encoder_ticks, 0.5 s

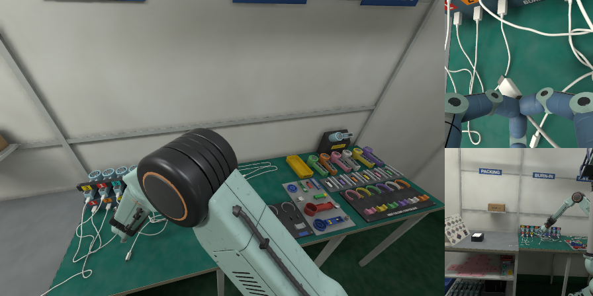R joints -32 34 104 -103 8 -91, 537 326 101, 54 24 -80, -58 -59 -57, 0, tips 0 -7 131, 8 4 132, -8 4 132. Torso joints 266. Base. Camera 50 169 731, 71 -38 -59, -47 -88 0
1684,2440,3229,875,2145,1017,0,0,-7,131,8,4,132,-8,4,132,266,0,0,2048

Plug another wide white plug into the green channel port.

1650,2569,3049,1029,2380,1230,0,0,-4,128,0,0,126,0,1,126,266,0,0,2048
